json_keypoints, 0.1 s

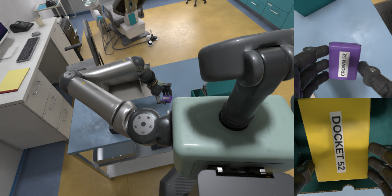R 495 -111 83, -1 1 -100, -18 98 1, 80, tips 0 -53 145, 23 45 146, 0 45 146, -23 46 146. L 418 186 137, 1 -41 -91, -94 31 -15, 41, tips 0 30 145, 23 -28 146, 0 -28 147, -23 -28 147. Base. Camera -161 157 893, 60 15 -78, 7 -99 -13
{"right": {"points": [496.0, -112.6, 203.2, 504.4, -160.7, 82.7, 486.0, -62.0, 83.8], "thumb": [0.0, -52.7, 144.8], "index": [23.0, 45.3, 146.2], "middle": [0.0, 45.4, 146.2], "ring": [-23.0, 45.5, 146.3]}, "left": {"points": [417.3, 235.7, 246.0, 389.8, 195.8, 132.1, 446.9, 177.0, 141.1], "thumb": [0.0, 30.4, 144.6], "index": [23.0, -28.1, 146.4], "middle": [0.0, -28.1, 146.6], "ring": [-23.0, -27.9, 146.6]}, "base": [0.0, 0.0, 0.000]}

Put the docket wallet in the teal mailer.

{"right": {"points": [495.6, -112.2, 179.4, 503.0, -153.1, 58.9, 487.2, -68.7, 60.0], "thumb": [0.0, -40.6, 144.9], "index": [23.0, 38.5, 146.1], "middle": [0.0, 39.7, 146.1], "ring": [-23.0, 39.0, 146.2]}, "left": {"points": [417.6, 235.8, 245.9, 396.9, 193.6, 133.1, 440.3, 179.2, 140.0], "thumb": [0.0, 21.1, 142.4], "index": [23.0, -22.5, 145.4], "middle": [0.0, -23.1, 145.6], "ring": [-23.0, -22.8, 145.6]}}
